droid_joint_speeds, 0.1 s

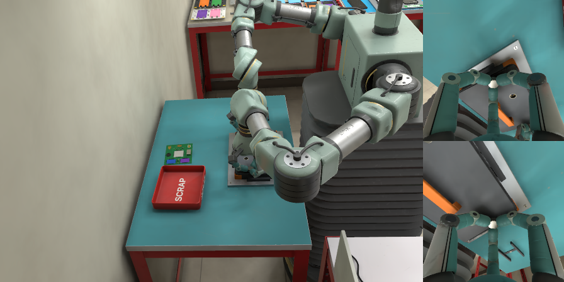R joints 106 10 -111 108 -103 81 -42, 410 14 35, 0 0 -100, 38 -92 0, 12, tips 0 -14 131, 12 7 132, -13 7 131. L joints 86 48 -87 124 -129 111 38, 409 206 35, 0 0 -100, 100 -2 0, 12, tips 0 14 131, 13 -6 132, -12 -8 132. Torso joints 259. Base. Camera 403 1055 825, 10 -78 -62, -99 -6 -9

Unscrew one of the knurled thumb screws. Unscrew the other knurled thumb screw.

[0.08, -0.03, -0.10, -0.01, 0.14, -0.14, -1.97, 1.00, 0.000, 0.000, 0.000, 0.000, 0.000, 0.000, 0.000, 0.000, 0.000, -0.25, -0.02, 0.33, 0.01, -0.24, 0.31, 1.81, 1.00, 0.000, 0.000, 0.000, 0.000, 0.000, 0.000, 0.000, 0.000, 0.000, 0.000, 0.000, 0.000, 0.00]
